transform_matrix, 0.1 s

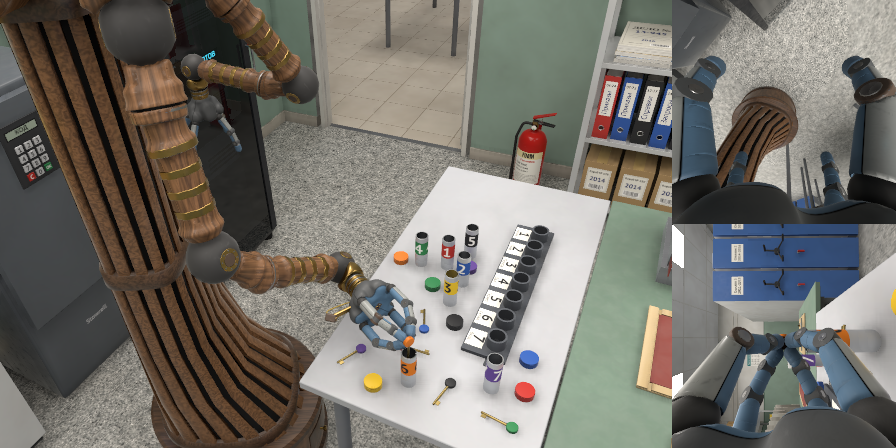R 535 -377 940, 50 -87 0, 62 35 -70, 7, tips 0 -14 175, 15 0 176, 0 13 176, -15 0 176. L -48 551 947, 0 0 -100, 38 93 0, 195, tips 0 110 179, 110 0 179, 0 -110 179, -110 0 179. Base. Camera 432 -1241 1937, -3 79 -61, 100 -1 -6
right matrix: -0.610 0.617 0.497 0.535 -0.348 0.355 -0.868 -0.377 -0.712 -0.702 -0.001 0.940; gripper: 0.007; thumb: 0.000 -0.014 0.175; index: 0.015 0.000 0.176; middle: 0.000 0.013 0.176; ring: -0.015 0.000 0.176
left matrix: -0.925 0.379 0.000 -0.048 0.379 0.925 0.000 0.551 0.000 0.000 -1.000 0.947; gripper: 0.195; thumb: 0.000 0.110 0.179; index: 0.110 0.000 0.179; middle: 0.000 -0.110 0.179; ring: -0.110 0.000 0.179
base: 0.000 0.000 0.000

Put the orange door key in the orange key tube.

right matrix: -0.611 0.615 0.498 0.535 -0.346 0.359 -0.867 -0.376 -0.712 -0.702 -0.007 0.933; gripper: 0.000; thumb: 0.000 0.005 0.162; index: -0.016 0.000 0.153; middle: 0.000 -0.016 0.153; ring: 0.017 0.000 0.153
left matrix: -0.925 0.379 0.000 -0.048 0.379 0.925 0.000 0.551 0.001 0.000 -1.000 0.947
